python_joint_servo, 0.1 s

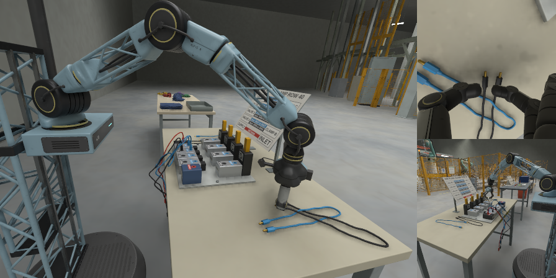R joints 29 58 3 70 9 50 -80, 831 -350 896, 11 12 -99, 68 72 17, 18, tips 0 -21 158, 30 122 159, 0 19 160, -30 125 157. Torso joints 553. Base. Camera 417 -839 1309, 24 92 -32, 97 -23 5
arm.servo_j([0.505, 1.012, 0.047, 1.230, 0.160, 0.868, -1.394])
arm.gripper.move(0.018)
arm.move_thumb(0.000, -0.021, 0.158)
arm.move_index(0.030, 0.122, 0.159)
arm.move_middle(0.000, 0.019, 0.160)
arm.move_ring(-0.030, 0.125, 0.157)
torso.move(0.553)
base.move(0.000, 0.000, 0.000)

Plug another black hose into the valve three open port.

arm.servo_j([0.512, 1.013, 0.056, 1.236, 0.165, 0.854, -1.403])
arm.gripper.move(0.017)
arm.move_index(0.030, 0.125, 0.156)
arm.move_middle(0.000, 0.020, 0.160)
